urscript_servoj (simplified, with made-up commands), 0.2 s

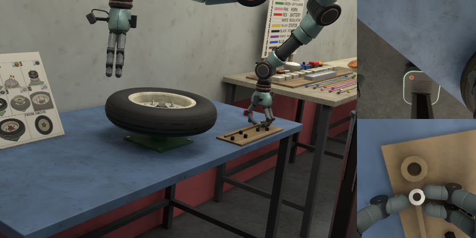R joints -31 38 61 57 -40 -163, 122 -547 8, 0 0 -100, -71 71 1, 16, tips 0 -17 129, 12 16 131, -12 16 131. L joints 50 -15 45 -10 -95 101, 637 90 314, 0 0 -100, 0 -100 0, 126, tips 0 75 145, 12 -74 147, -12 -74 147. Torso joints 939. Base. Camera 506 1303 528, -3 -96 -27, -100 1 9
right: servoj([-0.5380, 0.6705, 1.0720, 0.9975, -0.6926, -2.8443])
right: rq_move(223)
right: set_thumb([0.000, -0.017, 0.129])
right: set_index([0.012, 0.016, 0.131])
right: set_middle([-0.012, 0.016, 0.131])
left: servoj([0.8641, -0.2620, 0.7851, -0.1699, -1.6655, 1.7568])
left: rq_move(0)
left: set_thumb([0.000, 0.075, 0.145])
left: set_index([0.012, -0.074, 0.147])
left: set_middle([-0.012, -0.074, 0.147])
set_torso([0.939])
set_base([0.000, 0.000, 0.0000])

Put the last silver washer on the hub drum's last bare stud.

right: servoj([-0.5401, 0.6669, 1.0664, 0.9984, -0.6852, -2.8501])
right: rq_move(222)
right: set_index([0.012, 0.016, 0.130])
set_base([0.000, 0.000, -0.0003])
